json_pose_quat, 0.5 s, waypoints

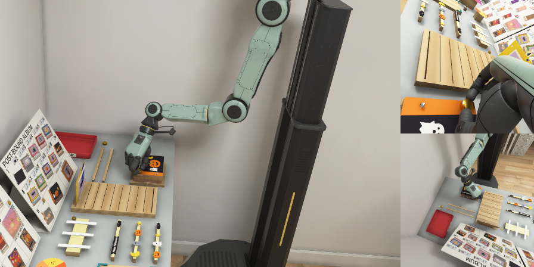R 508 14 49, 0 3 -100, 51 86 2, 6, tips 22 37 128, 24 73 130, 8 52 78, -14 50 69. Base. Camera 451 1596 1071, -10 -88 -46, -99 5 12
{"arm": {"position": [0.508, 0.014, 0.049], "rotation": [0.002, -0.263, -0.965, -0.013], "gripper": 0.006, "thumb": [0.022, 0.037, 0.128], "index": [0.024, 0.073, 0.130], "middle": [0.008, 0.052, 0.078], "ring": [-0.014, 0.050, 0.069]}, "base": [0.000, 0.000, 0.000]}

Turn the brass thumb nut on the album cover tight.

{"arm": {"position": [0.506, 0.012, 0.049], "rotation": [-0.009, -0.554, -0.833, -0.011], "gripper": 0.000, "thumb": [0.023, 0.041, 0.126], "index": [0.025, 0.067, 0.128], "middle": [0.008, 0.054, 0.076], "ring": [-0.014, 0.052, 0.067]}}
